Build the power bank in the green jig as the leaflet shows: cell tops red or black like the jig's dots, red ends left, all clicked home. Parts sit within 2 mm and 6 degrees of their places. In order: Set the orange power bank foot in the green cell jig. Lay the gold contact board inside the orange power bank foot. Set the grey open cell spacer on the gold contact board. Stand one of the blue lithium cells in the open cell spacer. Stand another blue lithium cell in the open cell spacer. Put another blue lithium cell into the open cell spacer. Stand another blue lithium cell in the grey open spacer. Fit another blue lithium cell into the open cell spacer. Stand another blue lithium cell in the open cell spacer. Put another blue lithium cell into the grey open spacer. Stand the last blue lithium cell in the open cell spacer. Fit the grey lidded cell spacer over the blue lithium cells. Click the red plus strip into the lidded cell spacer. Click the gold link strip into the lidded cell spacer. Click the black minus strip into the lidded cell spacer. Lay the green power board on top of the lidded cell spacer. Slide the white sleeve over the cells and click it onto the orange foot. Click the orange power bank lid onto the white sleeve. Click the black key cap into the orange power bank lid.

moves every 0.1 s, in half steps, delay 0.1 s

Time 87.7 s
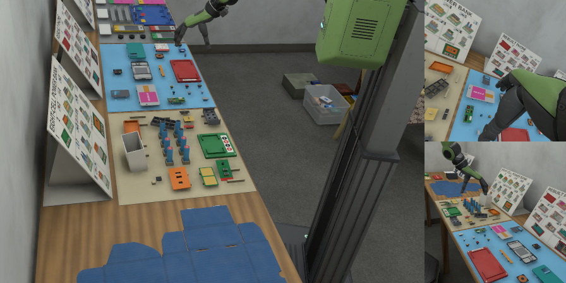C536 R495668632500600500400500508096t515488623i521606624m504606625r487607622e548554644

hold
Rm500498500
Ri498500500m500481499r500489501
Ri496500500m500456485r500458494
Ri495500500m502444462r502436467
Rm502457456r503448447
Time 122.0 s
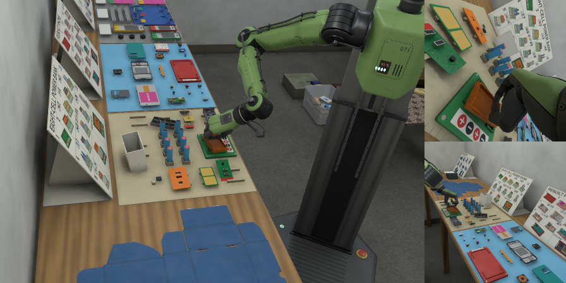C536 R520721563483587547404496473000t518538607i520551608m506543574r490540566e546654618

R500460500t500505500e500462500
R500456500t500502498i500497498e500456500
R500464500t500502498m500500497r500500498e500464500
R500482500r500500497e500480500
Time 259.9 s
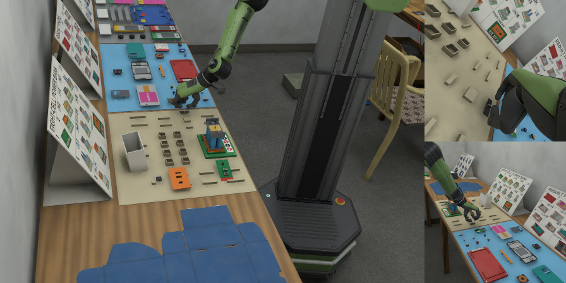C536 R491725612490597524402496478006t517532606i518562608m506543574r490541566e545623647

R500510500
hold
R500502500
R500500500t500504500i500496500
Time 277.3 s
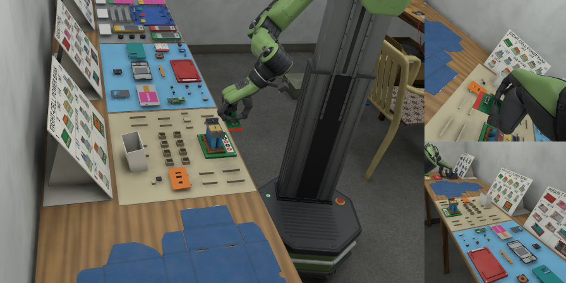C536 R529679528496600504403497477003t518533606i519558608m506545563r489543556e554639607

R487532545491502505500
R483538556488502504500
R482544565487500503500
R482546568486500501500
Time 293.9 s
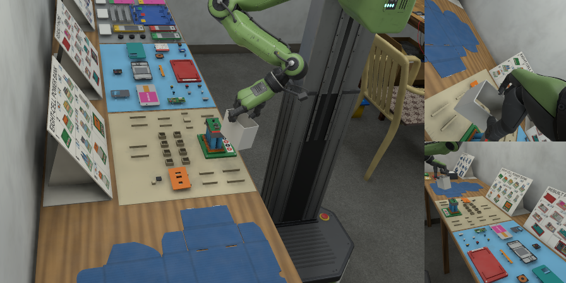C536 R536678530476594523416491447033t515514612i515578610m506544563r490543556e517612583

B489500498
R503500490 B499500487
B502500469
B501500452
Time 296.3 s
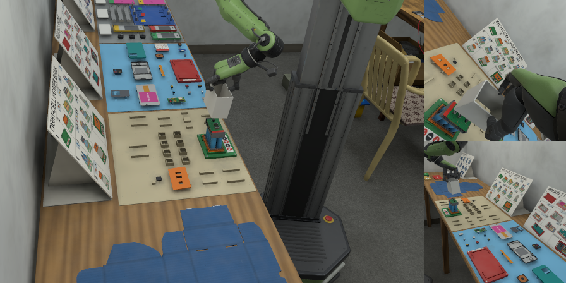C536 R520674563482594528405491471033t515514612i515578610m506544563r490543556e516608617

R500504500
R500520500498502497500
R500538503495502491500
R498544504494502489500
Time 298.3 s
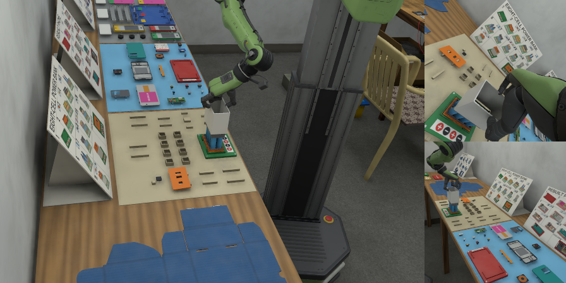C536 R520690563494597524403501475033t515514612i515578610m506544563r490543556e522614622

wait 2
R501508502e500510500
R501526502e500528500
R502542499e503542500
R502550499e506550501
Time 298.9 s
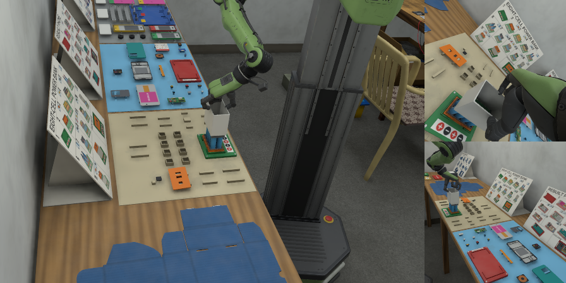C536 R520693563494597524403500475033t515514612i515578610m506544563r490543556e522617622

R502550499e506550501
R503546500e503546500
R503534500e497538500
R501518502e497522500
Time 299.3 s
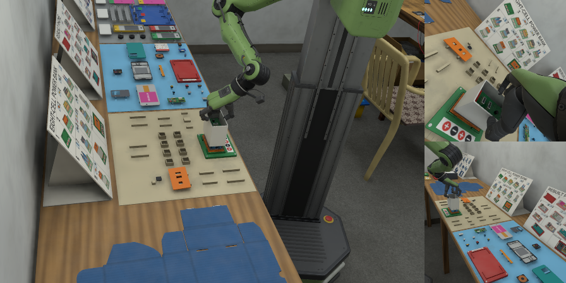C536 R520704563495597525403501475033t515514612i515578610m506544563r490543556e522628622

hold
hold
hold
hold
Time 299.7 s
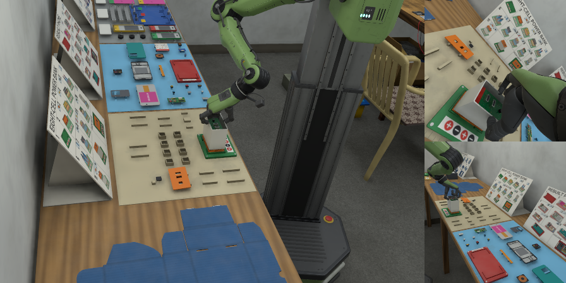C536 R520706563494597524403500475033t515514612i515578610m506544563r490543556e522630622

R500504500
R497508500499500498500
R498508501
R500506500t501510498i501492499
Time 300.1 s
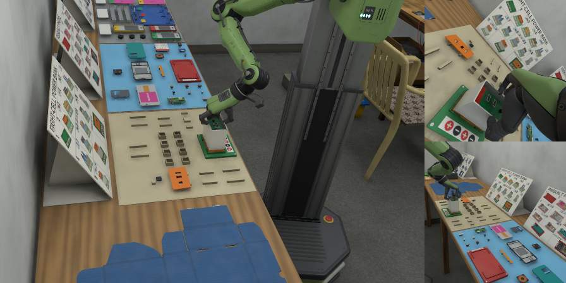C536 R520707563495597524403501475033t515514612i515578610m506544563r490543556e522631622

Rt500503500i500497500
Rt500499501i500500501
Rt500498503i500502503
Rt500498505i500503506
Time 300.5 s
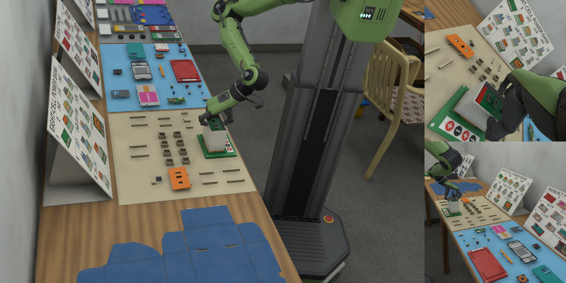C536 R519708563495597524403501475034t515513612i515579611m506544563r490543556e522631622

Rt499498506
Rt500498504
Rt500499501i500502502m500499505r500499504
Rt501499499m500498507r500498506
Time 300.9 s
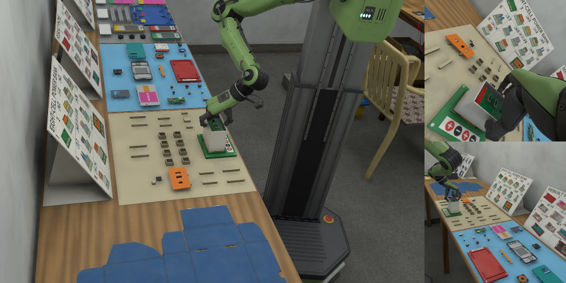C536 R519708563495597524403501475039t514510618i515583617m506544563r490543556e522631622

R500496500i500502501m500499509r500497507
R501490502m500500506r500499505
R501484502500500503500m500501504r500500504
R500484500m500501502
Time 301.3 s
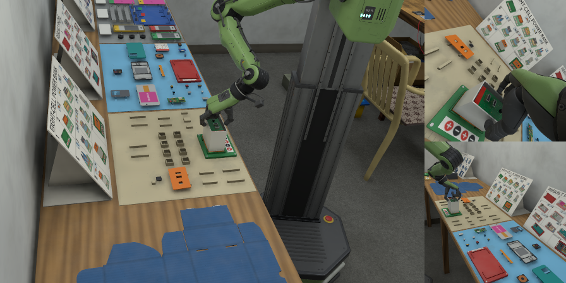C536 R520707563494597524403501475040t515509617i515585618m506543572r490540564e522630622

Rr500500502
R502498499m500500501
Rt500502497i500496494
R500498500t501512489i501489489
Ri501489491
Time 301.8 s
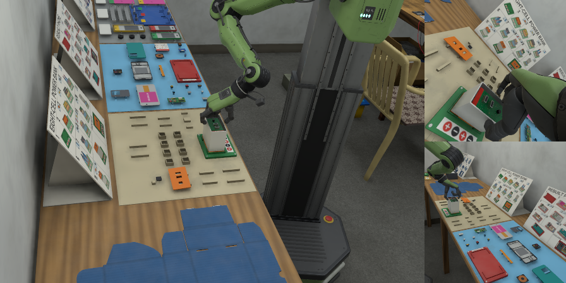C536 R520705563493597524403499475039t515509617i515584617m506544574r490540566e521629622

Rt500504498i500501500
Rt500502499i501497498m500500499r500500499
Rt500500499i501497498m500500501r500499500
Rt501505496i502491495m500500499r500500499
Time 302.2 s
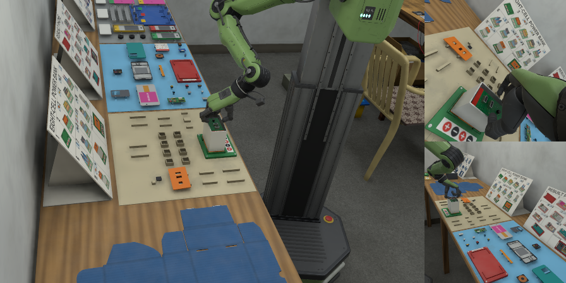C536 R519705563493597524403499475027t516518610i516577611m506543574r490540566e521629622

Rt501509496i502490496m500500497r500500497
R500500500t500500499i500499500m500501500r500501500
R500506503t500499501i499504502m500500501r500500501
R499510506500498497500t500496501
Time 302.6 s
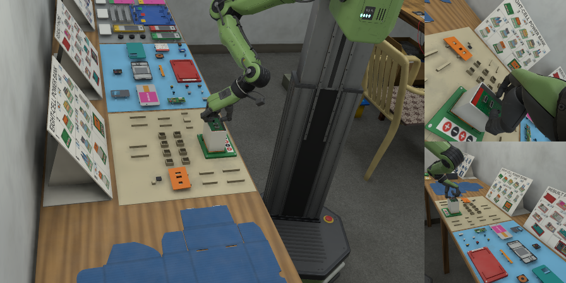C536 R519705563493597524403499475015t517525605i518566605m506544572r490540564e521629622

R498514504500500497500
R497516502
R498518501500502497500
R496520501
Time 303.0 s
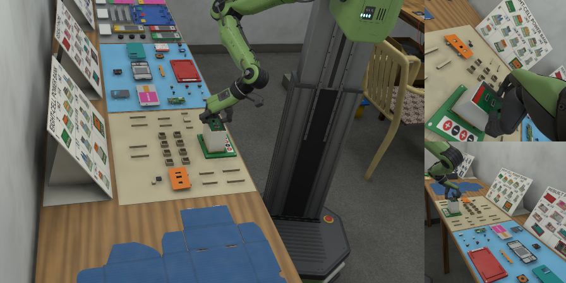C536 R519707564494597524403500475021t516521606i517572606m506544574r490540566e521629622

R494520502500500497500
R493518501t501501501
R496510501t501504500i500496501m500500498r500500498
R497500500502498499500t501506500i501495501m500500497r500500497
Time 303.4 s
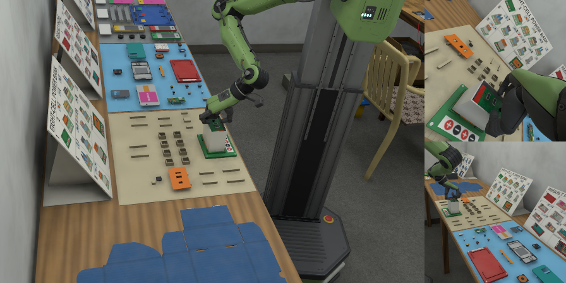C536 R520707564495597523403501476021t516522605i517573605m506544574r490540566e522630622

R497494500503498500500t500503500i500496501m500500498r500500498
R503488500504498502500t500497501i500501502m500500501r500500501
R506488501t500493502i499505502m500500503r500500503
R503494500500500500500t500494501i499505501
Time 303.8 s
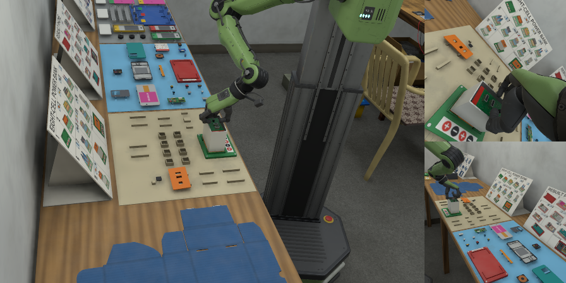C536 R519706564494597524403500475016t517526605i517569606m506544572r490540564e521629622

hold
hold
R500492500500500500500
R502482499500500503500
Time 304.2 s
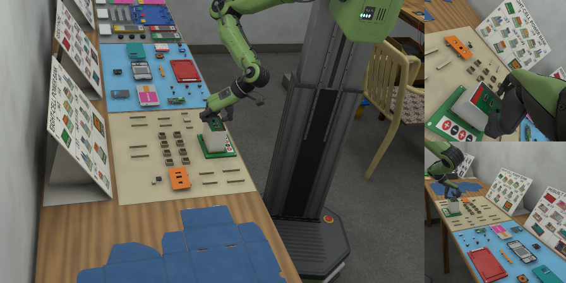C536 R519705564494597524403500474024t517520606i516574607m506544574r490540566e521629622

R502472499501498504500
R500468500502496506500
R500480500
R500492500501500502500
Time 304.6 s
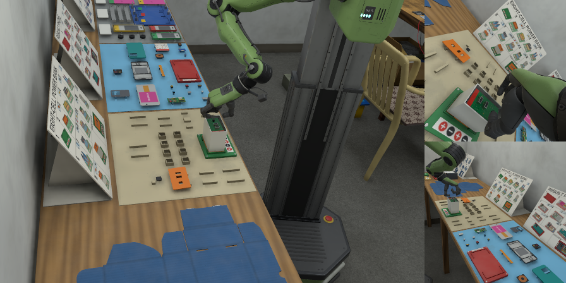C536 R520700564490596524404497473024t517520606i516574607m506544574r490540566e518625621

hold
hold
B500500501
B500500511
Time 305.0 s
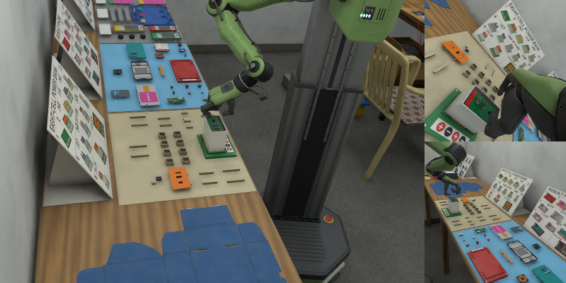C536 R520699564489596525404496473024t517520606i516574607m506544574r490540566e518625620

B500500528
R500500497 B500500543
B500500544
B500500534
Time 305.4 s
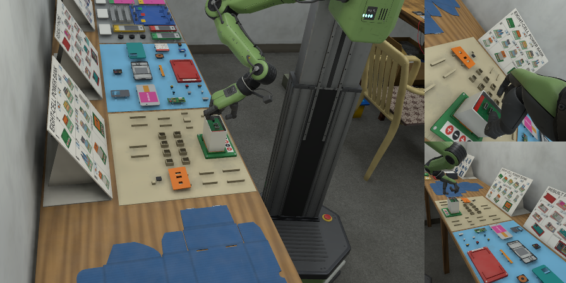C536 R523699556487596524406496466024t517520606i516574607m506544574r490540566e517625612

B500500515
R498500504
hold
hold
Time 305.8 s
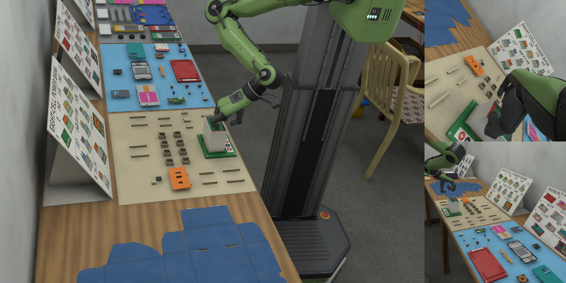C536 R526699550486596523408496460024t517520606i516574607m506544574r490540566e516625605

R502500499
hold
hold
hold
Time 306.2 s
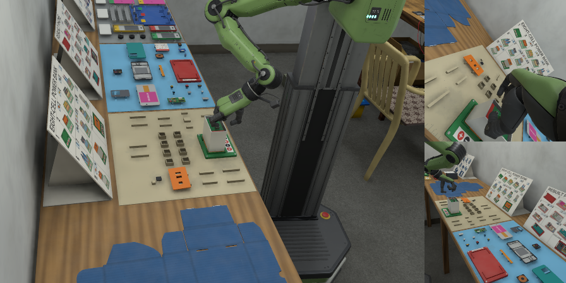C536 R526699550486596523408496460024t517520606i516574607m506544574r490540566e516625606

R490508487502500503500t499492506i499508507
R475518471504502505500t498492506
R463526455508504507500i499507505
R454532444511504507500t499496503
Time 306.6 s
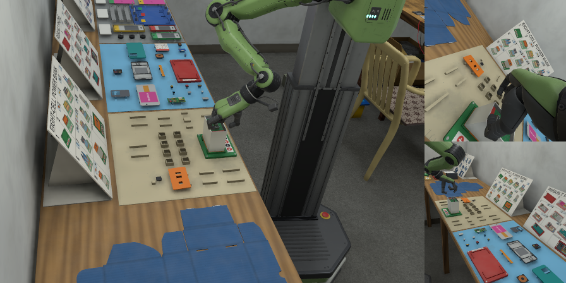C536 R523701547484596525408495461033t516514611i515581613m506544574r490540566e518628605

R447536438513506507500
R441538434516508505500t500499501
R441538434517510502500
R443536436517510499500
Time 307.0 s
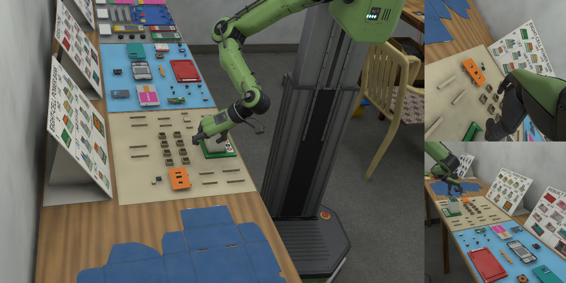C536 R513708536482592534407495464038t515510613i515583614m506544574r490540566e525641594

R445532439515510496500
R449530444514508495500
R455526452509506493500
R461522459507504492500
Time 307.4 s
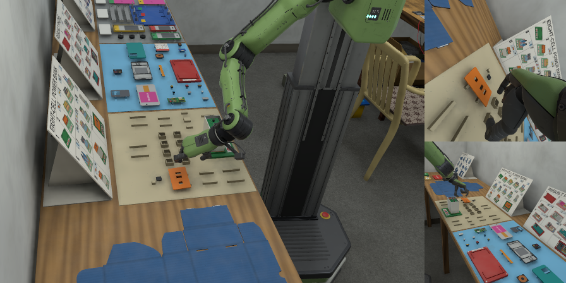C536 R500717522488587548404502472037t515511613i515583614m506544574r490540566e532649576

R468516469504504495500
R477512480502502496500
R488506491
hold
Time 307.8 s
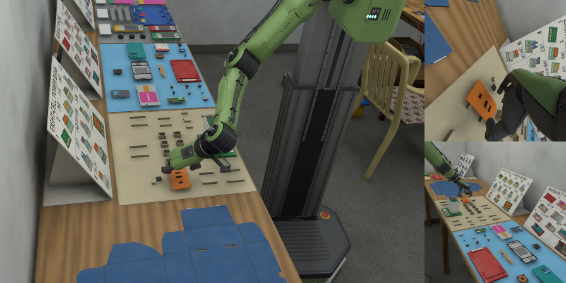C536 R493721515494585552403509475037t515511613i515583614m506544574r490540566e535650564

R500498500
hold
R500500500
R502510499499500498500
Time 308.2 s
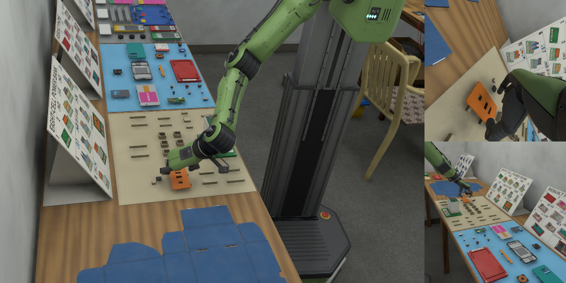C536 R493721514494585552404509475037t515511613i515583614m506544574r490540566e535650564

R500518497496500498500
R500520497496500498500
R500518500496502498500
R500514500
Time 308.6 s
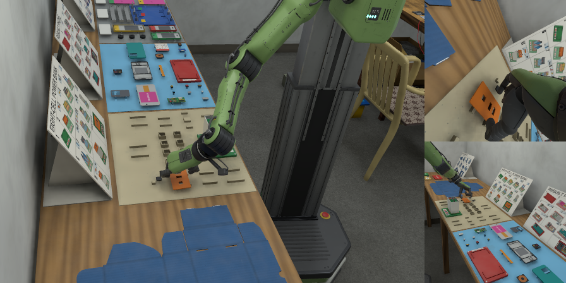C536 R493724514495586550404509475037t515511613i515583614m506544574r490540566e536651563

R500510500497500500500t500501498i500499499
R501506502t500504499i500496499m500500499r500500499
R501506504t500502497i500497496m500500499r500500499
R500504503t500504500i500497500
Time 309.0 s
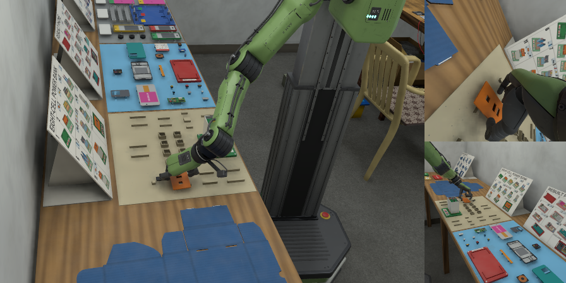C536 R493727514496587548404509475036t515512612i515581613m506544574r490540566e537651563

R500504503t501509499i501492499m500500497r500500498
Rt500501500i500499499m500500501r500500501
Rt501506499i501495497m500500499r500500499
Rt501505499i501496498m500500498r500501498
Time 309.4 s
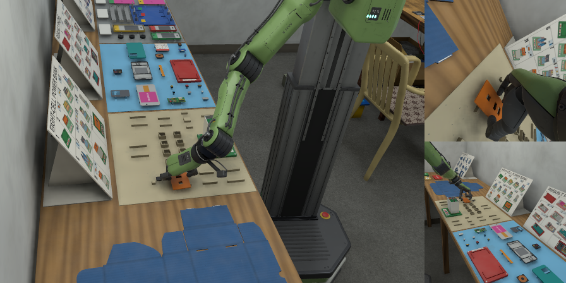C536 R493727514496588548404510475030t515515611i515577612m506544572r490540564e537651563

Ri501495498r500500497
R500500500t501506499i501494498m500500497r500500497
R500498500t501507499m500500497r500501497
R500496500t501508498i501493498r500501498
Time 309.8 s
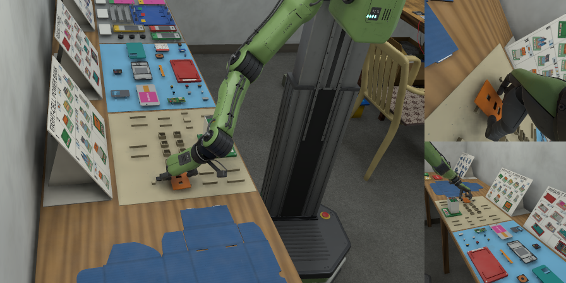C536 R493727514496587548404510475030t515515611i516577610m506544570r490540562e537651563

R500492500t501509498i501492498m500500498r500501498
R500490500503500500500t501510498m500500498
R500488500503500500500i501491497
R500482500504500502500t501511498i502490497r500500499
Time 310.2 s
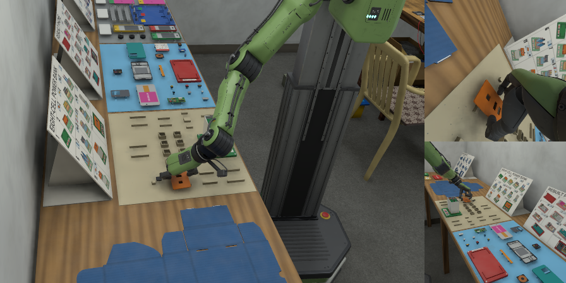C536 R493726514496587549404509475030t515515611i516577610m506544567r490542560e536651563

R500476500507500502500
R500478500t501513497i502489496m500501499r500501499
hold
R500496500t501514497i501487496m500501498r500501499
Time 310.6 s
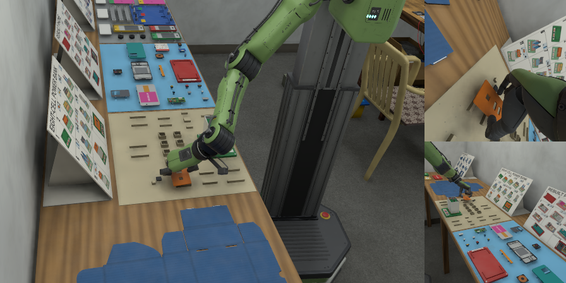C536 R493722514495585552403509476030t515515611i516577610m506544566r490542559e535650563

Rt501515497r500500499
Rt501516496i502486495
R500496500
R501482502t501517496i502485495m500500499r500500499e500482500
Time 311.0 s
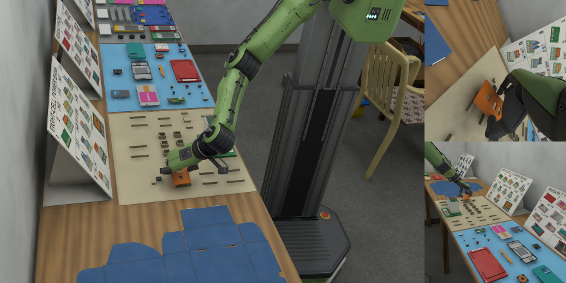C536 R493721514495585552403509476031t515515611i516577610m506545565r490543558e535650563

R501466502e500464500
R501454502e498456501
R501450502e498456501
R500450500e498454501
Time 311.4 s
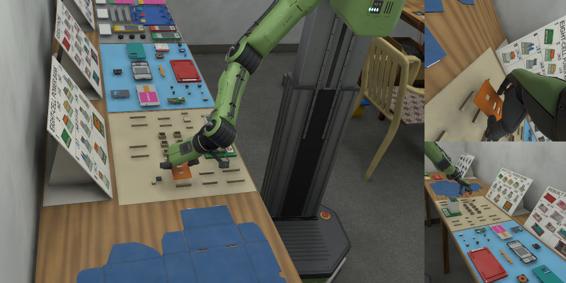C536 R493715514495585552403509476031t515515611i516577610m506545564r490543557e535643563

R500458500e500458500
R500474500e502470499
hold
hold
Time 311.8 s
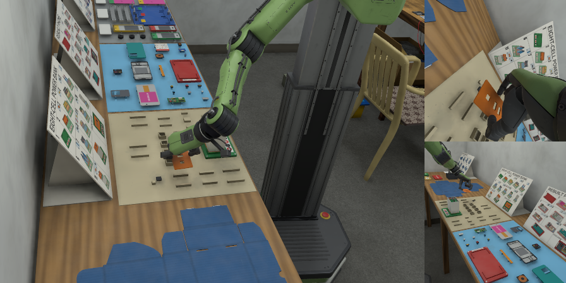C536 R493706514495585552403509476031t515515611i516577610m506545564r490543557e535634563

hold
hold
R500498500
R497498500500496500500
